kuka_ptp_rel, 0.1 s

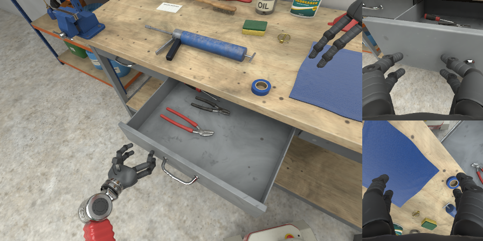R joints 152 16 -116 67 135 -100 -46, 569 -111 332, 0 0 -100, 0 100 0, 126, tips 18 -74 147, 18 74 147, -18 74 147, -18 -74 147. L joints 0 60 28 99 107 -53 42, 569 498 49, 77 -49 -40, -54 -84 0, 72, tips 18 42 146, 18 -46 146, -18 -45 146, -18 46 146. Torso joints 223. Camera 233 339 690, 56 -1 -83, -19 -97 -12

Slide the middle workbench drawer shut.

R: PTP_REL {A1 0.06, A2 0.01, A3 0.02, A4 0.08, A5 0.01, A6 0.01, A7 0.06}
L: PTP_REL {A1 5.31, A2 0.10, A3 -5.85, A4 -0.82, A5 -0.20, A6 1.32, A7 0.14}
L: GRIP(78.8)
L: SET_thumb({thumb_x 0.2, thumb_y 2.1, thumb_z 0.2})
